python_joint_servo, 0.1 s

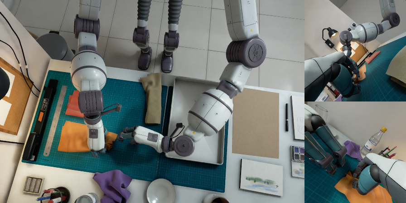R joints 55 14 -21 91 11 -76 19, 837 -146 24, 2 0 -100, 100 3 2, 5, tips 23 51 149, 30 73 152, 6 80 153. L joints 79 26 -64 61 -41 58 72, 809 -34 51, 15 -66 -73, 18 75 -64, 35, tips 21 -30 153, 30 -86 154, 6 -86 155. Torso joints 447. Base. Camera 924 78 1038, -29 -3 -96, -14 99 1
right.servo_j([0.958, 0.242, -0.359, 1.586, 0.185, -1.334, 0.330])
right.gripper.move(0.005)
right.move_thumb(0.023, 0.051, 0.149)
right.move_index(0.030, 0.073, 0.152)
right.move_middle(0.006, 0.080, 0.153)
left.servo_j([1.374, 0.452, -1.117, 1.072, -0.708, 1.010, 1.256])
left.gripper.move(0.035)
left.move_thumb(0.021, -0.030, 0.153)
left.move_index(0.030, -0.086, 0.154)
left.move_middle(0.006, -0.086, 0.155)
torso.move(0.447)
base.move(0.000, 0.000, 0.000)

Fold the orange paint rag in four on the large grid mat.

right.servo_j([0.955, 0.243, -0.359, 1.589, 0.185, -1.335, 0.331])
right.gripper.move(0.000)
right.move_thumb(0.023, 0.054, 0.148)
right.move_index(0.030, 0.069, 0.151)
right.move_middle(0.006, 0.076, 0.153)
left.move_index(0.030, -0.085, 0.154)
